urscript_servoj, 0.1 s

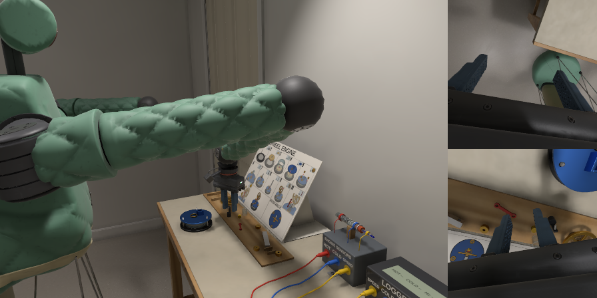R joints 100 16 -117 109 -89 64 -115, 638 98 84, 0 1 -100, -43 90 1, 33. L joints 109 98 -110 136 88 -91 39, 461 504 212, 0 0 -100, 0 -100 0, 100. Torso joints 689. Base. Camera 177 -965 615, 37 89 -26, 92 -40 -5
servoj([1.7418, 0.2762, -2.0366, 1.8963, -1.5502, 1.1129, -2.0073]) # right
rq_move(179) # right
servoj([1.9098, 1.7047, -1.9147, 2.3740, 1.5272, -1.5895, 0.6773]) # left
rq_move(24) # left
set_torso([0.689])
set_base([0.000, 0.000, 0.0000])

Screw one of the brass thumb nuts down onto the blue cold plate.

servoj([1.7502, 0.3270, -2.0488, 1.8607, -1.5291, 1.1153, -2.2390]) # right
servoj([1.9095, 1.7060, -1.9148, 2.3740, 1.5267, -1.5894, 0.6761]) # left
set_base([0.000, 0.000, -0.0002])
